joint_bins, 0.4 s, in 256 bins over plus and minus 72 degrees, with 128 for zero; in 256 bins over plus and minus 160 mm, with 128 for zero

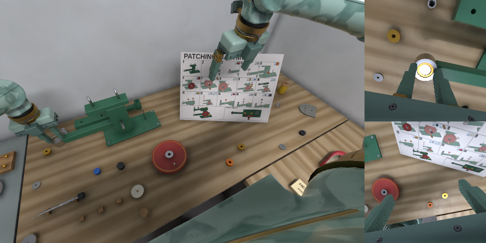R joints 108 72 -90 119 126 -110 83, 430 -340 322, 20 0 -98, 0 -100 0, 110. L joints 81 24 -89 46 112 -92 51, 610 258 104, 0 0 -100, 0 -100 0, 29. Torso joints 373. Base. Head -26 52. Camera 121 -33 603, 55 -27 -79, -44 -90 0

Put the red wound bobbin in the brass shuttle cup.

128 128 128 128 128 128 128 255 133 145 127 159 131 121 145 144 128 128 128 128 128 128
